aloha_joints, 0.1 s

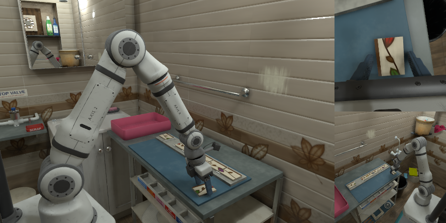R joints 21 25 125 1 14 -2, 509 -172 31, 26 -10 -96, -33 -94 0, 68. Torso joints 481. Camera -126 -623 560, 67 69 -28, 71 -70 -1
[0.367, 0.435, 2.188, 0.017, 0.238, -0.043, 0.62, 0.481]

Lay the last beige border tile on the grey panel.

[0.368, 0.450, 2.184, 0.018, 0.226, -0.044, 0.62, 0.481]
